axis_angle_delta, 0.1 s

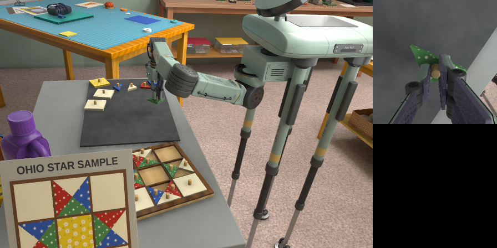R 564 -246 93, 1 -1 -100, -91 -41 0, 10. Base. Camera 798 1024 750, -25 -81 -53, -96 25 7

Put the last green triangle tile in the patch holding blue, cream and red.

position: 0.8 5.8 0.1; rotation: 0.32 0.28 0.90 1.7; gripper: 0.0
base: 0.0 0.0 0.0
